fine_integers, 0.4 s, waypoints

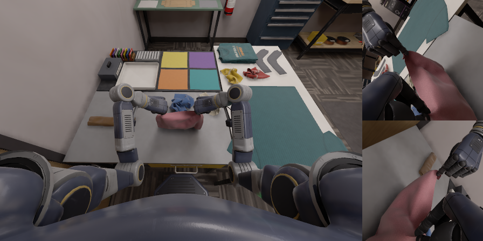R 455 -97 985, 30 0 -96, 0 100 0, 0, tips 10 41 124, 17 50 125, 6 45 62, -10 43 56, -22 42 51. L 456 101 985, 30 0 -95, 0 100 0, 0, tips 12 -41 124, 17 -50 125, 6 -45 63, -10 -43 56, -22 -42 51. Base. Head 0 60. Camera 100 0 1530, 50 0 -87, 0 -100 0
45538,-9681,98543,20,28416,41,0,1041,4082,12356,1730,4977,12518,639,4512,6246,-963,4282,5575,-2181,4164,5087,45564,10087,98485,2,28385,-26,0,1208,-4085,12375,1687,-5001,12522,626,-4476,6281,-1045,-4314,5577,-2190,-4202,5101,0,0,0,16,10477

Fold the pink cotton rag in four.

41802,-9669,96272,24,28556,35,0,2019,7610,10468,2502,1408,10183,641,4515,6238,-972,4305,5561,-2136,4116,5156,41824,10098,96322,-1,28597,-21,0,1966,-7678,10400,2466,-1314,10155,627,-4446,6344,-1068,-4348,5554,-2146,-4198,5100,-2,7,1,40,10473
